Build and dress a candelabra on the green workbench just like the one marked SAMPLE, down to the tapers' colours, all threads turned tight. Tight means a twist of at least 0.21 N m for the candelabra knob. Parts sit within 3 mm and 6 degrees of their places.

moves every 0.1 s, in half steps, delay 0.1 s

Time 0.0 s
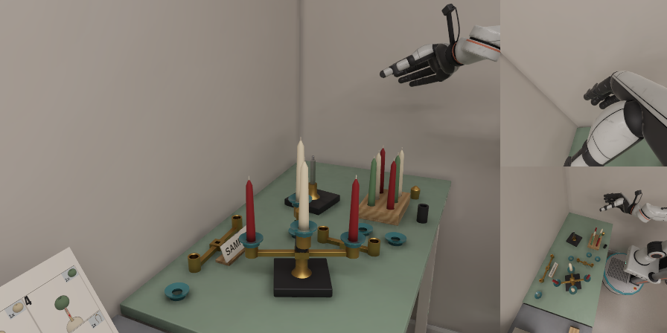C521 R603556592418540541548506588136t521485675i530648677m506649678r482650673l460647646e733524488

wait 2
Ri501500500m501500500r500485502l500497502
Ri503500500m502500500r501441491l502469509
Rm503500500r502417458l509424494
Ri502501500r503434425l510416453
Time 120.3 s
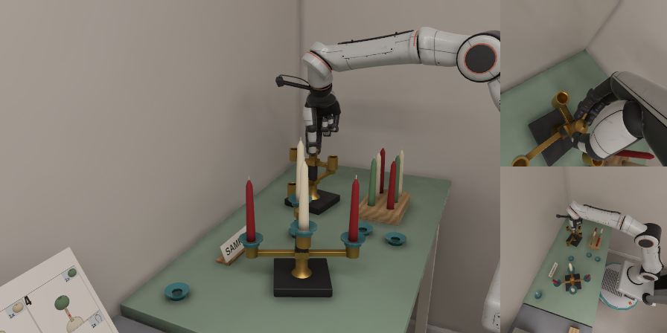C521 R544613585496598481519520596021t521545676i534587678m508588677r486558581l469559573e626536500

R503498496500538500500t503523493l500501499
R503498496500540500500t505524492i497488496m500488495r499502499
R502498498498540500500t506525492i497488496
R504498499498540500500t508524492m499486495
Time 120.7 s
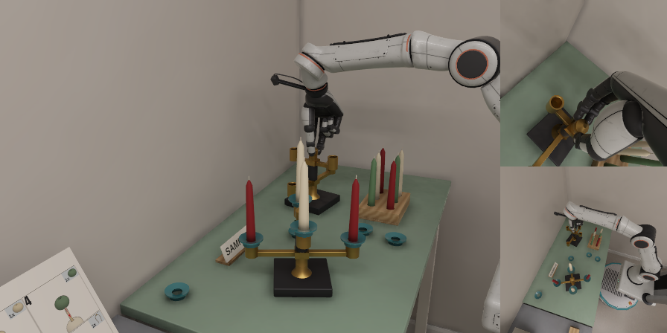C521 R544613585490598483544519588020t516546675i534586678m509589677r485560580l469560572e623539501

R505498497498538500500t510524492m499486494
R505498497498536498500t513525492
R505498495496536497500
R505498495496536499500t516524492m499485494
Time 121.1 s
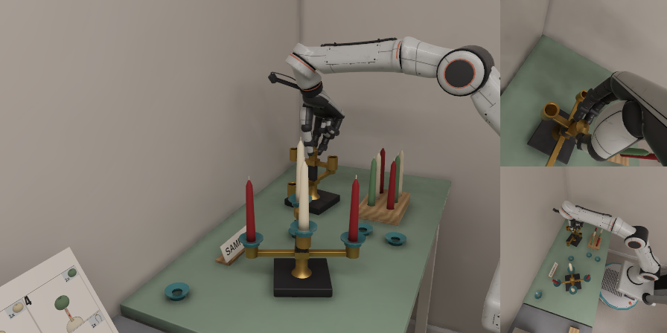C521 R544613585487598487566519573019t513547675i535584677m509590677r485561580l469560572e618544504

R505498495498534500500
R503498496498526500500t518524492i496489496
hold
hold
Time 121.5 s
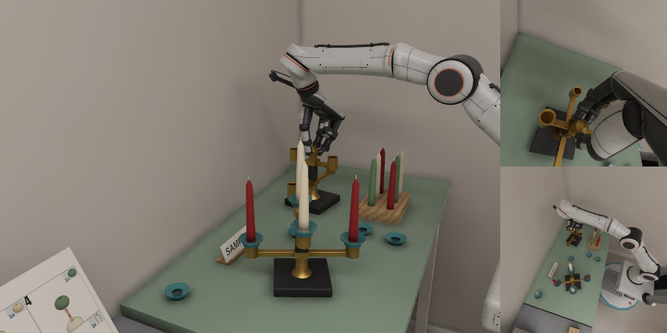C521 R544613585484598489579519558019t515547675i534585677m509590677r485561580l469560572e614549506

hold
Rt509513497i498494498m499492497
Rt499500500i500499500m500499500
Rt500499500i500501500m500501500
Rt500499500i500502500m500501500
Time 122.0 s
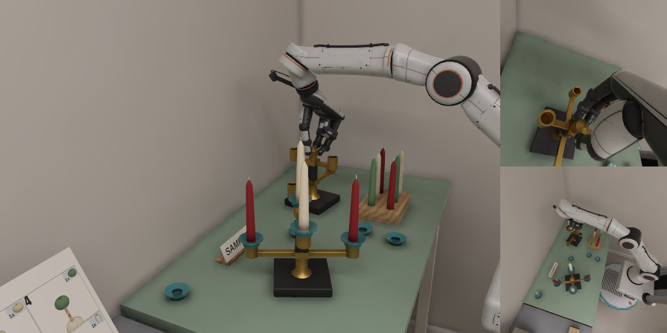C521 R544613585484598489579519558022t515545676i535586678m509591678r485561580l469560572e614550507

Rt501499500i499502500m500502500
Rt500498500i499502500m500502500
Rt503494500i499506500m500505500r500499502l501497503
Rt504495501i499507500m500503500r500497509l500498504
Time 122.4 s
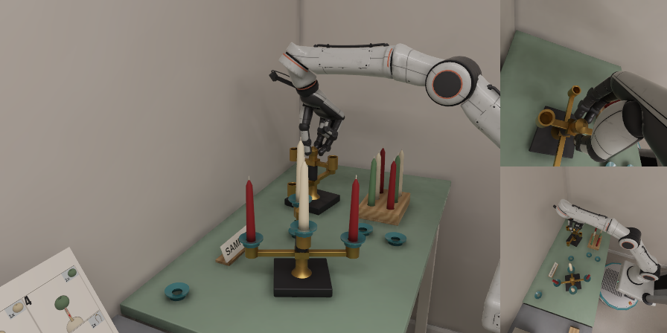C521 R544613585484598489580520557027t515543676i534590678m509594678r485561580l469560572e614550507

Rt504496501m500501500r500499507l501497508
Rt503498501i500501500m500499500r500499504l501499505
Rr500500503
Rr500500503l500500502
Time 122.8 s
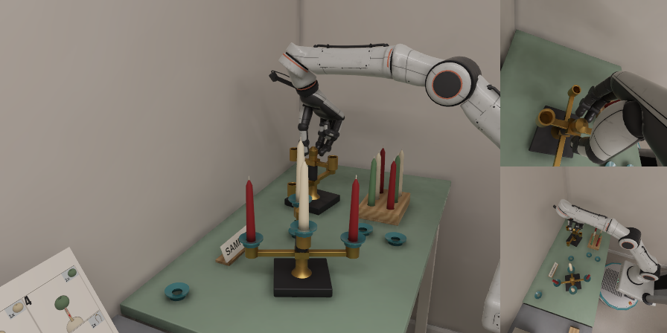C521 R544613585484598488580520557036t520538677i534596678m509595678r486558588l469556580e613550507

Rt501500500r500500503l500500502
Rr500500503l501500502
Rl501500502
R504494501500488500500t501503500i500499500r500499503l501499502
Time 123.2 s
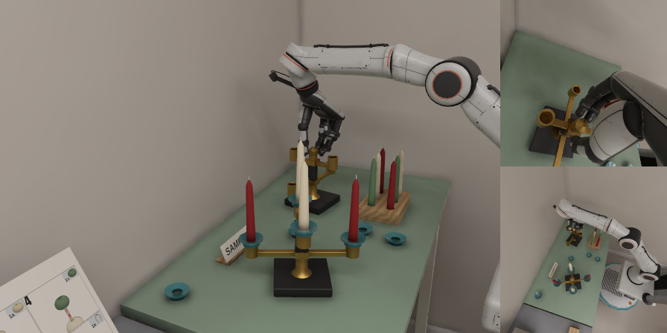C521 R544613585484598488580520557036t521538677i534595678m509595678r486558592l469556582e613550507

R504490501500468500500t501507499i500497500m500498500r500499500l501500500
R504488503500444500500t500502500i500499500m500499500r500499501l500500501
R502492502500420502500t500498500i500499500m500499500l500500501
R500496502502416502500
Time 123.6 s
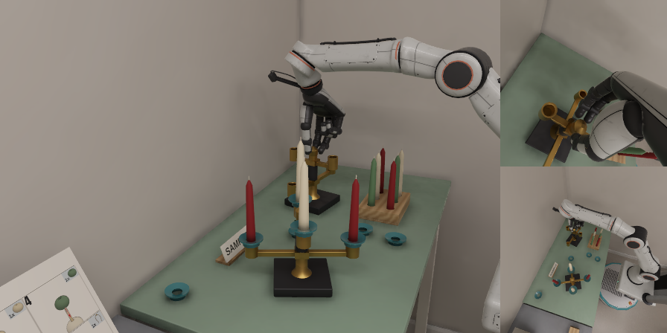C521 R545612585489598483558520579031t522542676i534594678m509594678r486557593l470556584e617545504

R500500500502430502500
R500504498502452502500t500505500i500495500m500495500
R500504498502478502500t500505500
Rt500505500i500495500m500495500
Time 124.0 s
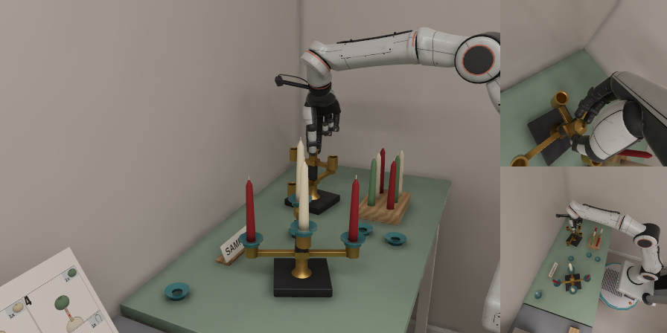C521 R545613585497598480517520596027t522542677i534591678m509591678r486557594l469556585e626537500

Rt500499500i500500499m500495500
Rt500504499i499497499m500498499
Rt501515496i499492498m499494497r500501497l501500497
Rt502525492i498488497m499490495r500500496l501501496
Rt502519494i499491497m500492496r500500496
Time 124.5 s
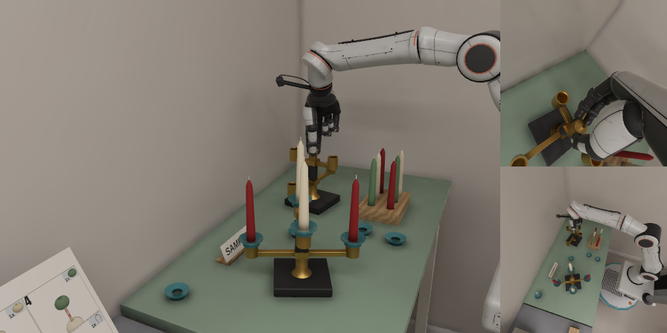C521 R545613585497598480517520597023t521544676i534588678m509588678r486557593l470556584e626536500

R502498500t502519494i498490497m500491497r500500496l501501496
Rt502520494r500500496
Rr500501496l501501497
Rt503521493r500501496l500501497
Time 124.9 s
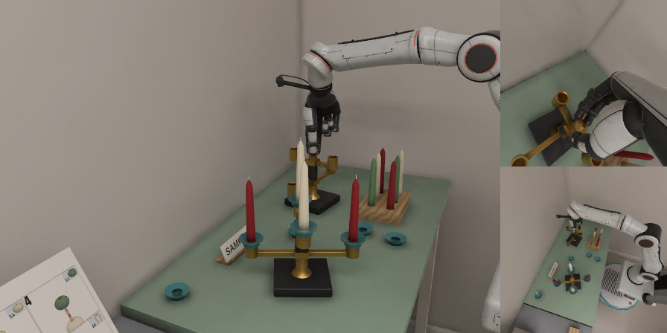C521 R545613585497598481517520597021t521545676i534588678m509588677r486557587l470557578e626536500

Rt503522493i499489497m500491496r500501496l500501497
Rm500490496r500501496l500501497
R502498498500504502500t503524492i498488496l500501497
R500498498500514502500t503527491i497487496m499488495r499502498
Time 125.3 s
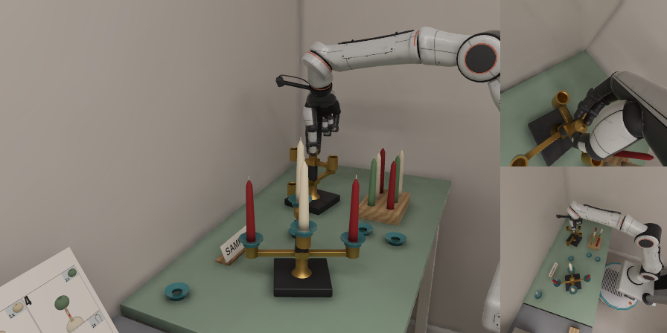C521 R545613585497598481517520597021t521545676i534587678m509587677r486558582l470558574e626536500

R500498498500526500500r499502498
R503498496498538500500
R503498496498542500500t506527491r500502499
R505498497498540500500
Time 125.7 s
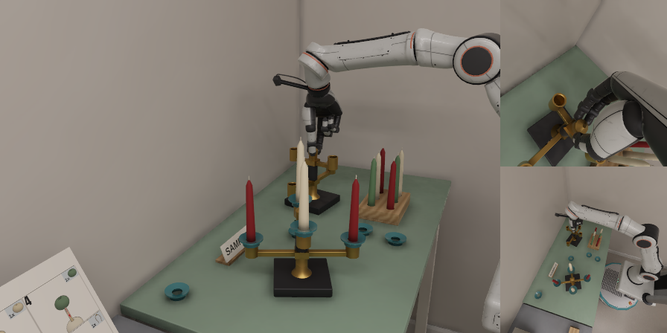C521 R544613585492598482534519592020t518546676i534587678m509588678r486560580l469559572e624538500

R505498497498538498500t510527491m499486494r500501499
R505498497498538498500
R505498497498538500500t513526491
R505498497498538500500
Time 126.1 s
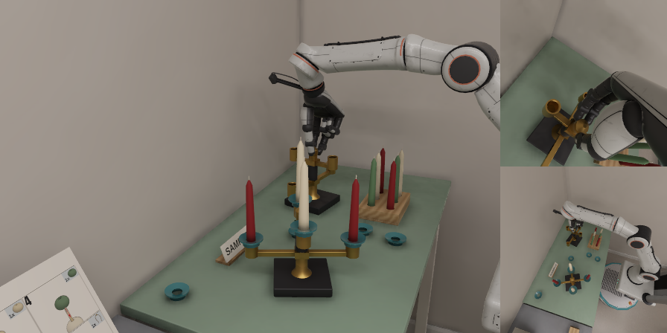C521 R544613585488598485558519579019t514547675i534585677m508589678r486561579l469559572e619542503

R507498495496536499500t517526492m500484494
R505498497496534499500
R503498496496526499500t519526492i497488496
R503498496498514498500
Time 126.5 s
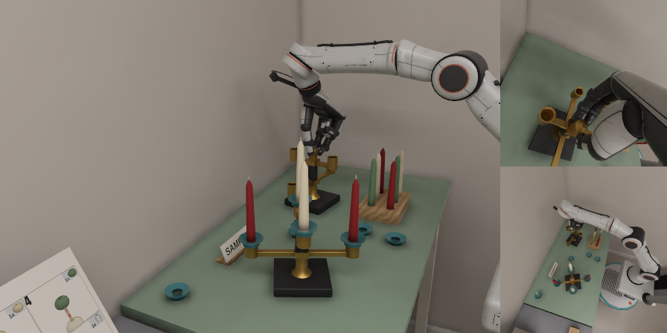C521 R545613585484598489576520562018t512547675i535586678m509588677r486561579l469559572e615547506

Rt521526491
hold
Rt523526491i496487496m498485494
Rt513515497i498493498m499492497
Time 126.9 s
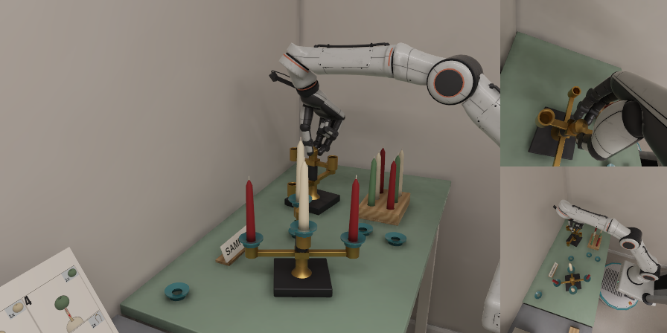C521 R545613585484598489579519558018t512548675i535586678m509588677r486561579l469559572e614549506

Rt501501500i500499500m500499500
Rt500499500i500501500m501501500
Rt500499500i499501500m501501500
Rt501498500i499502500m500502500
Rt501498500i500502500m500502500
